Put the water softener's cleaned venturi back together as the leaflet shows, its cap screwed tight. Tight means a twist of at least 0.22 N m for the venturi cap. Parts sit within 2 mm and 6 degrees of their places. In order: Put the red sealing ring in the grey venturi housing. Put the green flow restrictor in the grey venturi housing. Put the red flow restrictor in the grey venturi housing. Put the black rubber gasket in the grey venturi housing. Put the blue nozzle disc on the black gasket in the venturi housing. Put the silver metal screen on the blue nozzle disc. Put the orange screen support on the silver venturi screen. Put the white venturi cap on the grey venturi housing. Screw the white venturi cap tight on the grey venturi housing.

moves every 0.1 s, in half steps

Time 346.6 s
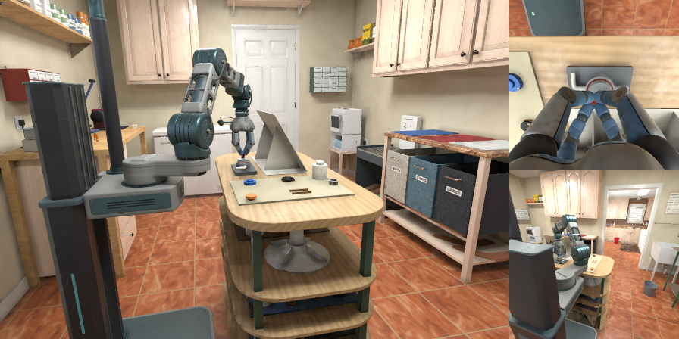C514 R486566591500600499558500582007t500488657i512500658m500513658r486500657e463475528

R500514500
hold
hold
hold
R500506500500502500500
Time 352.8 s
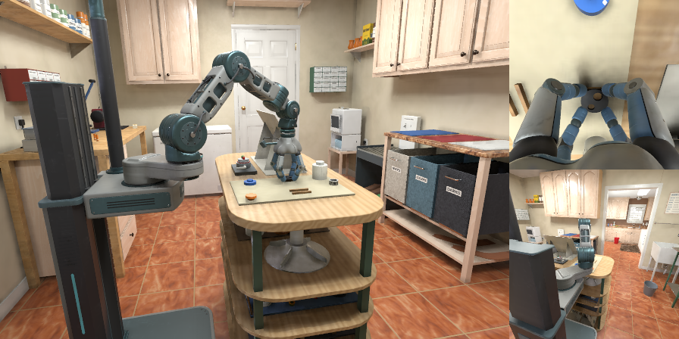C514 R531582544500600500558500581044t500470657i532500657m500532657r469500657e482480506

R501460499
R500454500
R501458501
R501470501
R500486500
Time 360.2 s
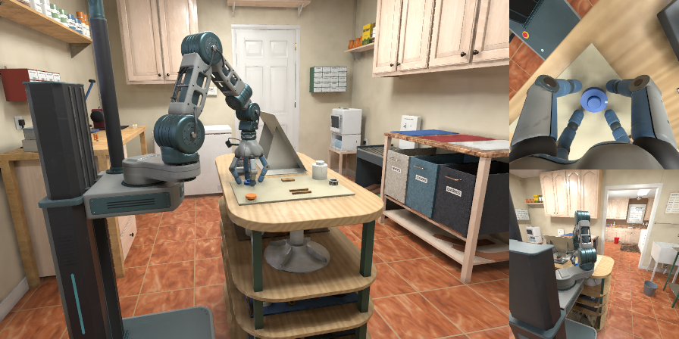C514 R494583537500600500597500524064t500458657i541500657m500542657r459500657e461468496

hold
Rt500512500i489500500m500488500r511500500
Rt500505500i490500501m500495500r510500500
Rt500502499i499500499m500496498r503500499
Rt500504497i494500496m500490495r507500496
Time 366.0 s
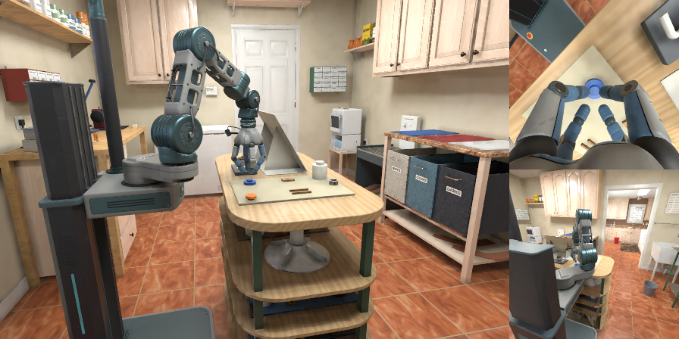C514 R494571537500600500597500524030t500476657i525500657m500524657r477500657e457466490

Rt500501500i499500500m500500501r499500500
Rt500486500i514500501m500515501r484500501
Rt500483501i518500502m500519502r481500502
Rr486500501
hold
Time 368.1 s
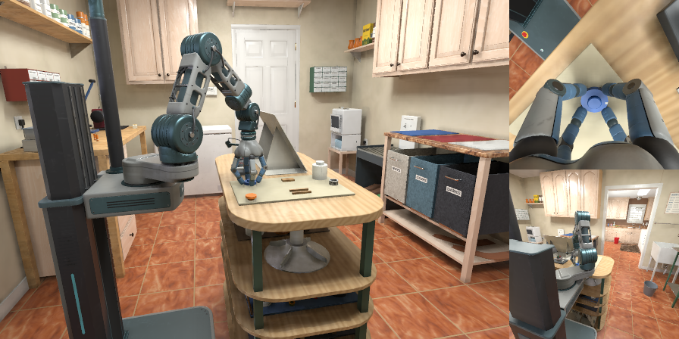C514 R494583537500600500597500524044t500470659i532500659m500533659r468500659e461469496

Rt500504497i493500496m500491496r508500496
Rt500507496i488500494m500487494r512500494
Ri489500495
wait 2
R499498499
R499492499
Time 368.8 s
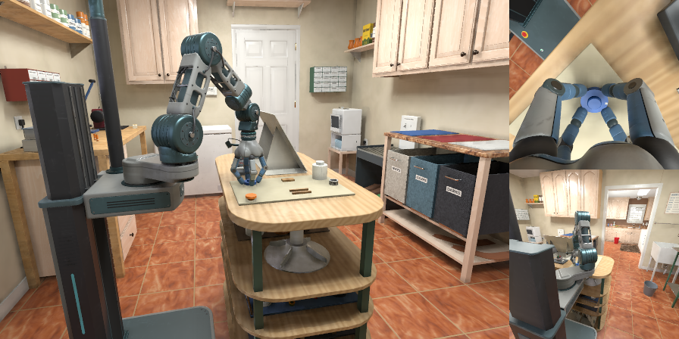C514 R494583537500600500597500524043t500470657i531500657m500532657r469500657e461469496

R500486500
R501480501
R501472501
R500464500
R499460499
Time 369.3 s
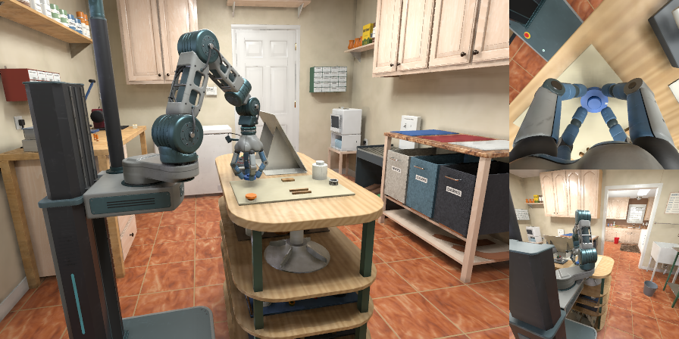C514 R494577537500600500597500524043t500470657i531500657m500532657r469500657e459467493

R500466500
R500480500
hold
R500498500
hold
hold
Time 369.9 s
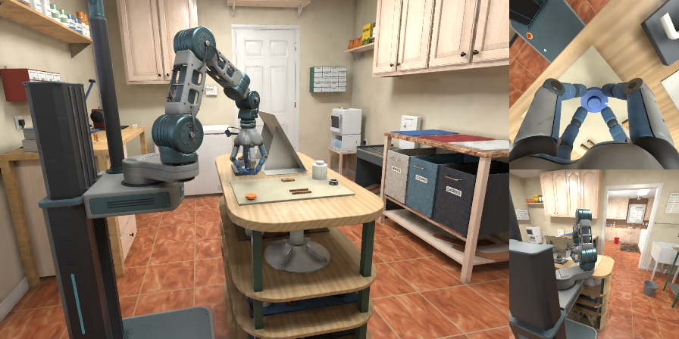C514 R494572537500600500597500524043t500470657i531500657m500532657r469500657e457466491

R496482517500492500500
R489464539500482500500
R479466575500468500500
R473478605500454500500
R469484621500446500500
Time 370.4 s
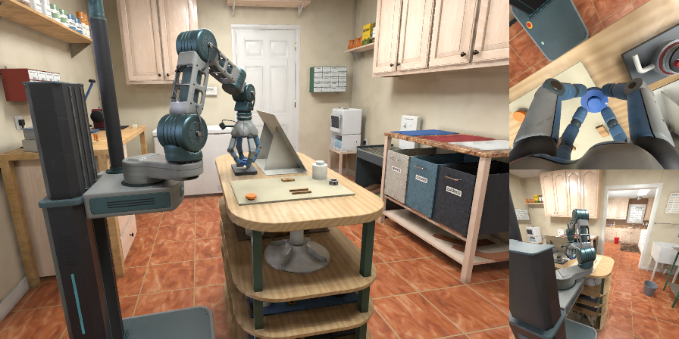C514 R489565555500600500587500549043t500470657i531500657m500532657r469500657e457466497

R469484624500444500500
R476484623500444500500
R485484625500446500500
R497486617500450500500e515530589
R505492602501456499500e514534579
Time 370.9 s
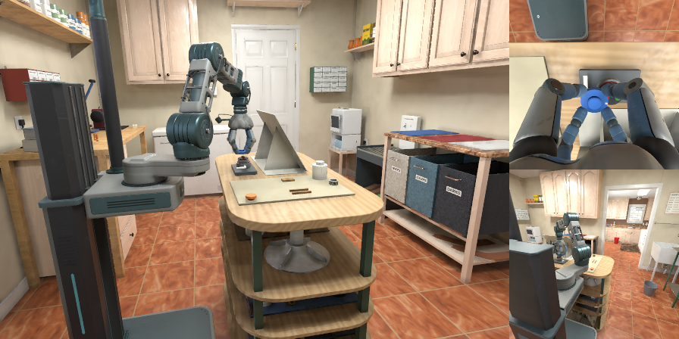C514 R485561584500600499558501582043t500470657i531500657m500532657r469500657e461471521

R507510568501470499500
R505524539501482499500
R503522516
R501510504
hold
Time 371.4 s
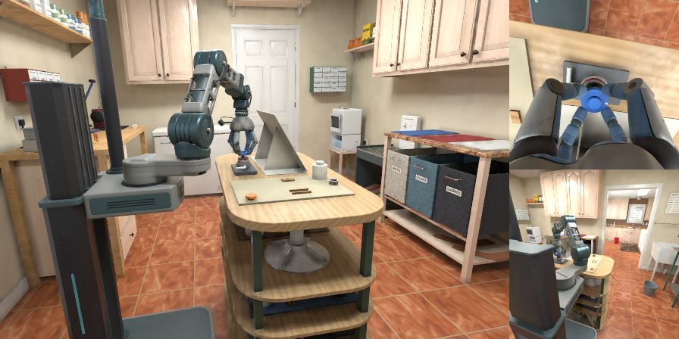C514 R486565594500600500544500590043t500470657i531500657m500532657r469500657e463476530

hold
hold
R499508499
R499514499
R500516500
R500512500
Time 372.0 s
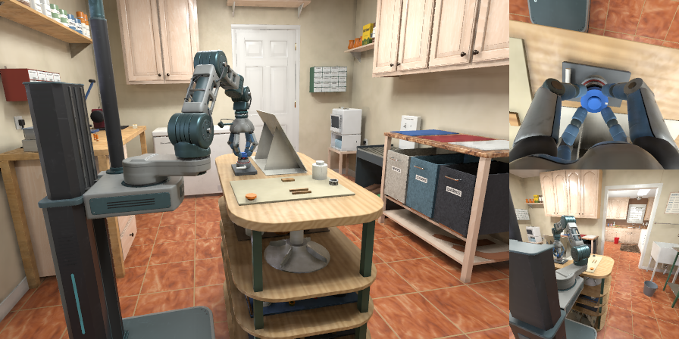C514 R486567594500600500544500590043t500470657i531500657m500532657r469500657e463476531

R500510500
R500506500
hold
hold
Rt500505499i493500498m500491497r508500497
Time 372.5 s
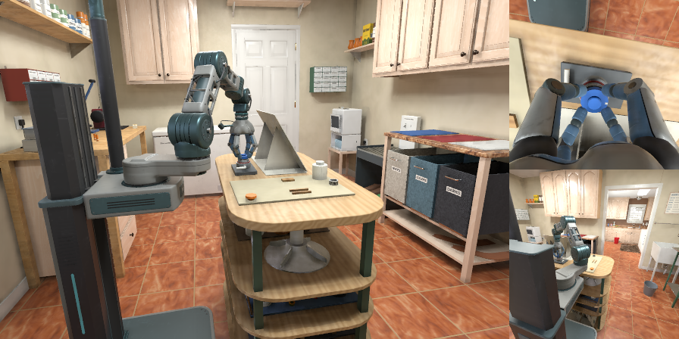C514 R486569594500600500544500590043t500470657i531500657m500532657r469500657e463477531

Rt500502499i497500499m500497499r503500499
Rt500499500i501500500m500501500r499500500
Rt500497500i503500500m500503500r497500500
Rt500495500i505500500m500505500r495500500
Rt500490500i509500500m500509500r491500500
Rt500493500i507500500m500507500r493500500
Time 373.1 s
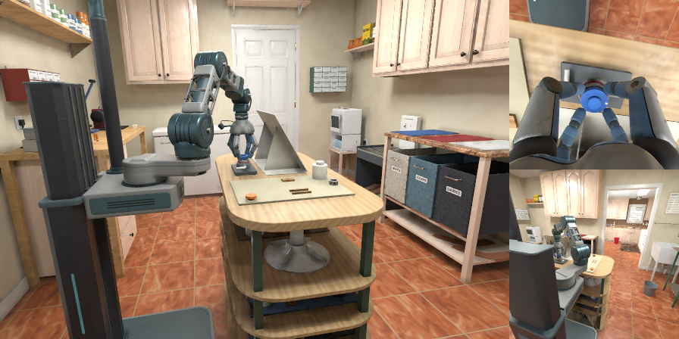C514 R486569594500600500544500590056t500463657i537500657m500538657r463500657e463477531

Rm500504500
R500496500t500499500
R500470500
R499444490
R495446443
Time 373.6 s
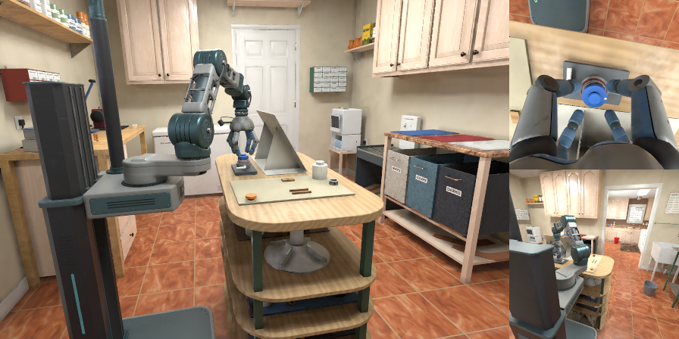C514 R486563593500600500544500590064t500459657i541500657m500542658r459500657e462475529

R491468390500504500500
R488486363
R487496362500504503500
R487500365499504501500
R488500363499504501500
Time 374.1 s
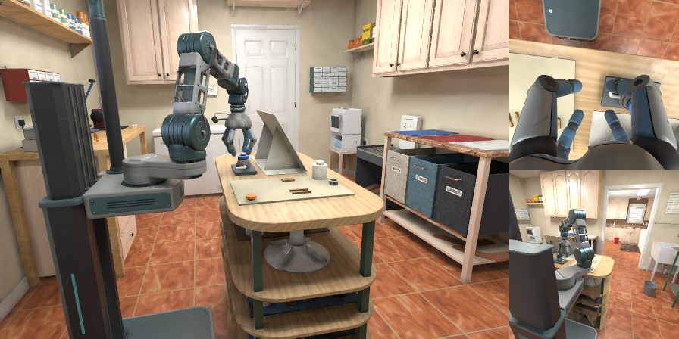C514 R483559561501600501547499588064t500459657i541500657m500542658r459500657e455466500

R498500362499504501500
R514502365499506501500
R541502375499506501500
R569502391499506501500
R600502422499506501500
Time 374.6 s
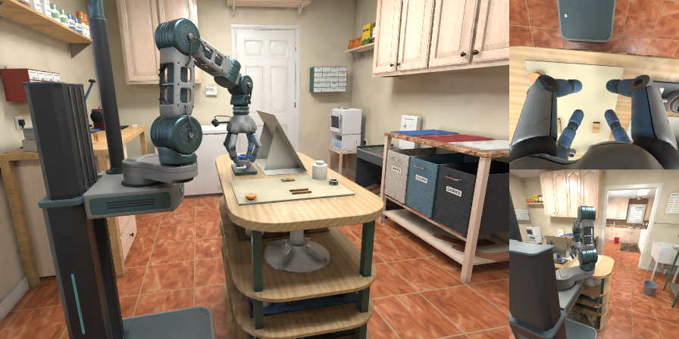C514 R490559528500600501551499586064t500459657i541500657m500542658r459500657e448463478

R620502455497506500500
R633502484497504500500
R637502501499504499500e589532544
R638502511499504499500
R637502515499506499500
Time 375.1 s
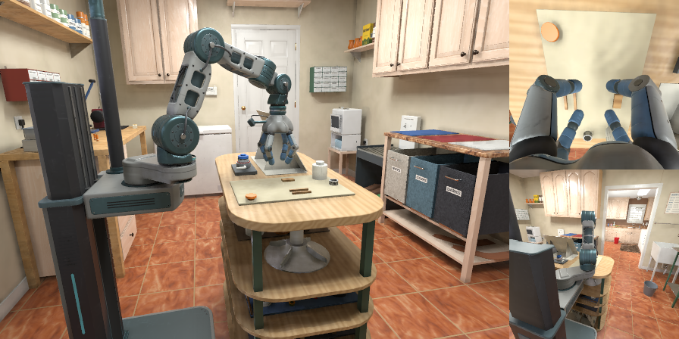C514 R524559523499600500554501584064t500459657i541500657m500542658r459500657e467469487

R638502520
R638502520500504497500
R639502518502504496500
R636504518500504497500
R626508519500504497500
